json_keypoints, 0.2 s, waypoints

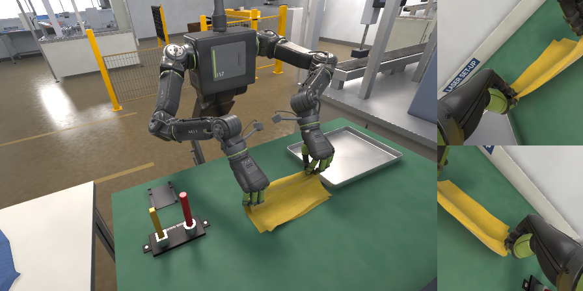R 633 -202 69, 0 0 -100, 99 17 0, 0, tips 14 38 123, 18 47 124, 4 48 124, -13 47 122, -28 49 109. L 620 13 69, 1 0 -100, -99 15 -1, 1, tips 16 -32 125, 23 -47 125, 4 -49 125, -13 -47 122, -28 -49 109. Base. Camera 1005 -454 571, -76 31 -57, 42 90 -7
{"right": {"points": [633.3, -201.4, 189.2, 623.2, -203.7, 69.3, 642.9, -200.2, 69.2], "thumb": [14.0, 37.8, 123.1], "index": [18.0, 46.5, 124.1], "middle": [4.0, 47.5, 124.3], "ring": [-12.6, 47.4, 122.0], "little": [-27.8, 48.8, 109.4]}, "left": {"points": [619.1, 13.5, 189.4, 609.8, 14.7, 69.3, 630.3, 11.6, 69.4], "thumb": [15.9, -32.1, 124.5], "index": [22.9, -46.9, 124.5], "middle": [4.1, -48.7, 125.4], "ring": [-12.9, -47.4, 121.5], "little": [-27.9, -49.3, 108.7]}, "base": [0.0, 0.0, 0.000]}

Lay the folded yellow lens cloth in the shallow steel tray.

{"right": {"points": [636.5, -201.2, 193.6, 626.6, -203.4, 73.6, 646.3, -200.0, 73.6], "thumb": [16.8, 53.5, 117.0], "index": [19.7, 37.1, 120.2], "middle": [4.5, 43.4, 122.2], "ring": [-12.6, 48.1, 122.0]}, "left": {"points": [622.7, 12.5, 194.1, 614.2, 14.7, 74.0, 634.0, 11.6, 74.2], "thumb": [16.9, -55.0, 116.5], "index": [19.9, -35.9, 119.5], "middle": [4.6, -42.1, 121.7], "ring": [-12.9, -47.9, 121.5], "little": [-27.9, -49.3, 108.8]}, "base": [0.1, 0.0, 0.000]}
